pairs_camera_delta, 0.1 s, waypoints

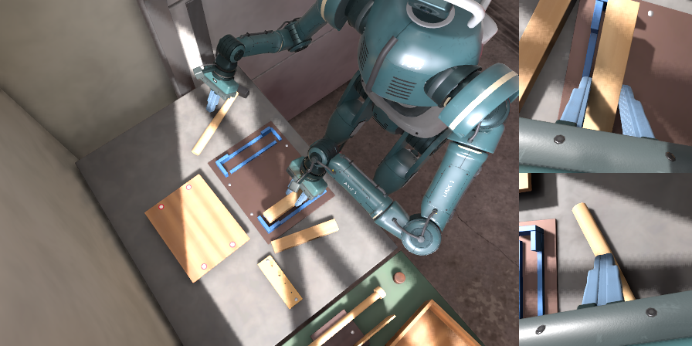R -152 -205 1269, -35 68 64, -70 -65 31, 0. L 103 69 1183, -28 58 77, -58 -74 34, 33. Base. Camera 1185, -5 -39 -92

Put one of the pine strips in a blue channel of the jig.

R: position x=+0 y=+0 z=+0 rotation rx=-0.1 ry=-0.1 rz=+0.4 | L: position x=+0 y=+2 z=+4 rotation rx=+0.0 ry=+0.3 rz=+0.3 grip=-33 | base forward=+0 left=+0 turn_left=+0.0
